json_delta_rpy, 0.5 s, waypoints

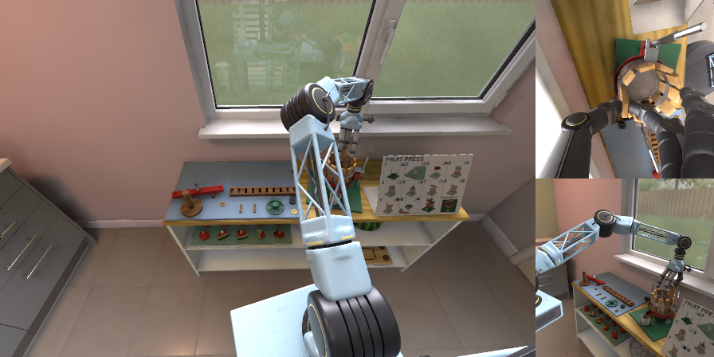R 754 -435 242, -9 4 -100, -88 47 10, 4, tips 0 -14 175, 30 98 176, 0 13 177, -30 94 176. Camera 17 181 918, 66 -19 -72, -28 -96 0

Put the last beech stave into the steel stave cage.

{"arm": {"position": {"x": 0.3, "y": -0.3, "z": -43.8}, "rotation": {"roll": 0.0, "pitch": -0.1, "yaw": 0.0}, "grip": 0.00, "thumb": {"thumb_x": 0.0, "thumb_y": 12.2, "thumb_z": -5.8}, "index": {"index_x": 0.0, "index_y": -0.1, "index_z": 0.1}, "middle": {"middle_x": 0.0, "middle_y": -20.9, "middle_z": -9.2}, "ring": {"ring_x": 0.0, "ring_y": 0.1, "ring_z": -0.1}}}
